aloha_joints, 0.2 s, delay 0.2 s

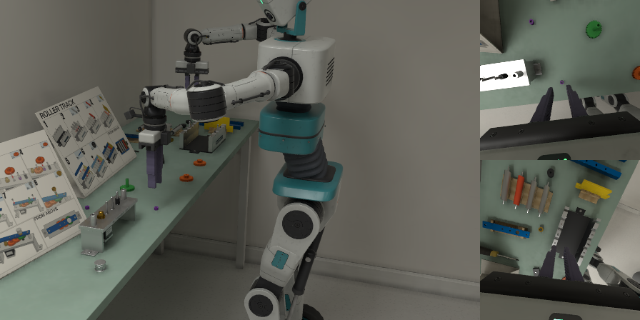R joints 107 50 -109 87 -79 84 -68, 514 -310 184, 0 0 -100, -98 -22 0, 20. L joints 86 73 -97 117 83 -81 47, 383 339 95, 0 1 -100, 4 -100 -1, 34. Torso joints 389. Base. Camera -265 1754 719, 25 -91 -33, -96 -28 4
[1.500, 1.275, -1.694, 2.048, 1.457, -1.418, 0.828, 0.26, 1.864, 0.866, -1.911, 1.517, -1.374, 1.467, -1.180, 0.16, 0.389, 0.000, 0.000, 0.000]

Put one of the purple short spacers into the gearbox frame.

[1.421, 1.246, -1.723, 2.025, 1.391, -1.329, 0.847, 0.26, 1.863, 0.866, -1.911, 1.517, -1.374, 1.467, -1.180, 0.16, 0.390, 0.000, 0.000, 0.000]
